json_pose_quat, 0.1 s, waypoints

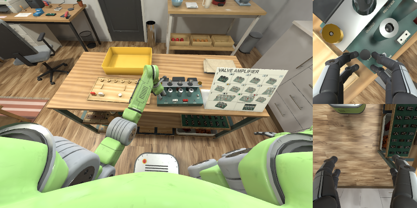R 217 -594 868, 0 0 -100, 100 3 0, 126, tips 18 -74 147, 18 74 147, -18 74 147, -18 -74 147. L 551 0 861, 18 -19 -97, -73 -69 0, 30, tips 18 23 146, 18 -23 146, -18 -22 147, -18 22 146. Base. Camera 100 1 1478, 52 2 -86, 4 -100 0
{"right": {"position": [0.217, -0.594, 0.868], "rotation": [0.000, 0.696, 0.718, -0.001], "gripper": 0.126, "thumb": [0.018, -0.074, 0.147], "index": [0.018, 0.074, 0.147], "middle": [-0.018, 0.074, 0.147], "ring": [-0.018, -0.074, 0.147]}, "left": {"position": [0.551, 0.000, 0.861], "rotation": [0.051, 0.910, -0.393, 0.119], "gripper": 0.030, "thumb": [0.018, 0.023, 0.146], "index": [0.018, -0.023, 0.146], "middle": [-0.018, -0.022, 0.147], "ring": [-0.018, 0.022, 0.146]}, "base": [0.000, 0.000, 0.000]}

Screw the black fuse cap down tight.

{"right": {"rotation": [0.000, 0.692, 0.722, -0.002]}, "left": {"position": [0.549, -0.003, 0.860], "rotation": [0.036, 0.948, -0.294, 0.118], "gripper": 0.029, "index": [0.018, -0.024, 0.146], "middle": [-0.018, -0.023, 0.147], "ring": [-0.018, 0.022, 0.147]}, "base": [0.000, 0.000, 0.001]}
